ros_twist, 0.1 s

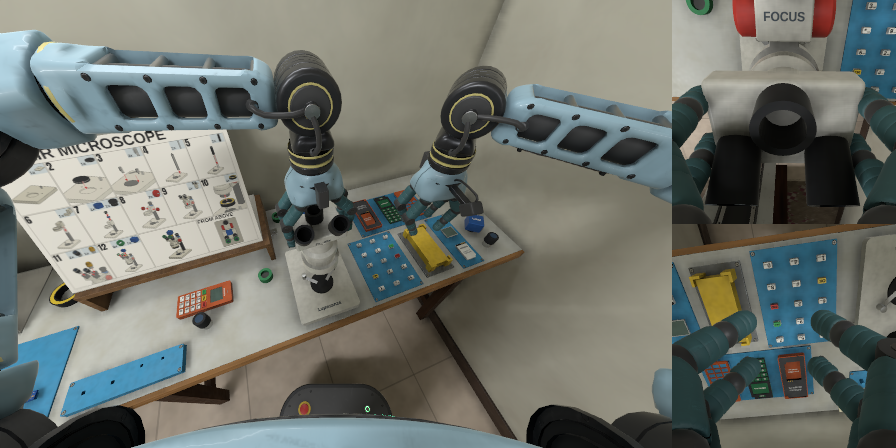R 423 -171 1030, 0 0 -100, -23 97 0, 34, tips 19 -25 131, 19 25 131, -19 25 131, -19 -25 131. L 393 33 1052, 0 1 -100, 35 -94 -1, 88, tips 18 52 131, 19 -53 132, -19 -53 131, -19 52 132. Base. Head 0 50. Camera 132 -1 1368, 64 0 -77, 0 -100 0

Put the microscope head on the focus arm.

right_twist: {linear: {x: 0.000, y: 0.000, z: 0.000}, angular: {x: 0.00, y: 0.00, z: 0.00}}
right_gripper: {position: 0.034}
right_thumb: {thumb_x: 0.000, thumb_y: 0.000, thumb_z: 0.000}
right_index: {index_x: 0.000, index_y: 0.000, index_z: 0.000}
right_middle: {middle_x: 0.000, middle_y: 0.000, middle_z: 0.000}
right_ring: {ring_x: 0.000, ring_y: 0.000, ring_z: 0.000}
left_twist: {linear: {x: -0.002, y: 0.003, z: -0.010}, angular: {x: 0.00, y: 0.00, z: 0.00}}
left_gripper: {position: 0.074}
left_thumb: {thumb_x: 0.000, thumb_y: 0.000, thumb_z: 0.000}
left_index: {index_x: 0.000, index_y: 0.000, index_z: 0.000}
left_middle: {middle_x: 0.000, middle_y: 0.000, middle_z: 0.000}
left_ring: {ring_x: 0.000, ring_y: 0.000, ring_z: 0.000}
cmd_vel: {linear: {x: 0.000, y: 0.000}, angular: {z: 0.00}}
head: {pan: 0.00, tilt: 0.00}
